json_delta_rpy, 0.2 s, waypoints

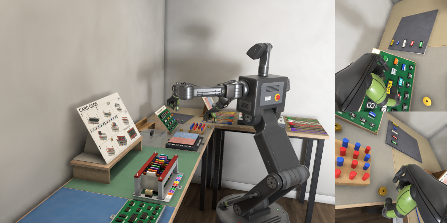R 386 132 37, -1 1 -100, 96 29 -1, 26, tips 16 19 106, 16 75 107, 6 44 75, -10 41 66, -21 39 60. L 481 392 140, -3 1 -100, -99 10 3, 26, tips 16 -19 107, 16 -75 107, 6 -43 74, -10 -40 66, -21 -39 60. Base. Camera -1336 1464 702, 84 -47 -26, -48 -88 2

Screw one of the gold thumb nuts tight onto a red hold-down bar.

{"right": {"position": {"x": -1.4, "y": 6.6, "z": -14.1}, "rotation": {"roll": 0.1, "pitch": -0.4, "yaw": 0.8}, "thumb": {"thumb_x": 0.0, "thumb_y": -0.2, "thumb_z": 0.0}, "index": {"index_x": 0.0, "index_y": 0.1, "index_z": 0.1}, "middle": {"middle_x": 0.0, "middle_y": 0.0, "middle_z": 0.1}, "ring": {"ring_x": -0.1, "ring_y": 0.3, "ring_z": 0.0}, "little": {"little_x": 0.3, "little_y": 0.0, "little_z": 0.8}}, "left": {"thumb": {"thumb_x": -0.4, "thumb_y": -0.1, "thumb_z": 0.0}, "index": {"index_x": -0.4, "index_y": 0.0, "index_z": -0.1}, "middle": {"middle_x": 0.0, "middle_y": 0.0, "middle_z": 0.1}, "ring": {"ring_x": -0.1, "ring_y": -0.1, "ring_z": -0.4}, "little": {"little_x": 0.2, "little_y": -0.1, "little_z": -0.1}}}
